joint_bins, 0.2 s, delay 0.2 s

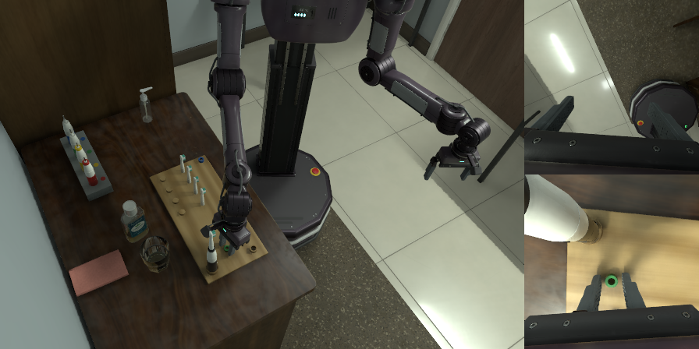R joints 24 2 -9 53 6 -73 53, 580 -230 23, 9 -11 -99, -78 -63 1, 30. L joints 0 0 37 97 1 -97 -38, 375 458 106, 0 0 -100, 0 -100 0, 110. Torso joints 842. Base. Camera 1217 -239 1256, -59 8 -80, 4 100 7

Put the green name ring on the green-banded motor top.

128 128 128 128 128 128 128 18 128 128 128 128 128 128 128 255 128 128 128 128
